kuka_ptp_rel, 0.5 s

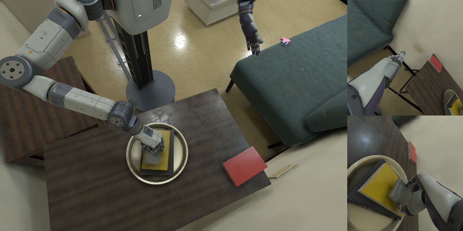R joints 67 68 -84 105 55 -38 -4, 582 -330 95, 29 -29 -91, 69 72 -1, 37, tips 16 14 125, 15 86 126, 6 45 63, -10 43 56, -22 42 51. L joints 50 97 -66 131 64 -25 118, 468 291 218, 33 -83 -46, -73 -53 44, 28, tips 56 -104 74, 26 -140 101, 5 -153 102, -17 -145 98, -40 -123 85. Torso joints 650. Camera 739 -370 790, -29 27 -92, 62 78 3

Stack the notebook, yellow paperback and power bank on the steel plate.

R: PTP_REL {A1 -1.06, A2 -1.16, A3 0.11, A4 0.82, A5 -2.24, A6 0.05, A7 1.65}
R: GRIP(21.5)
L: GRIP(28.6)
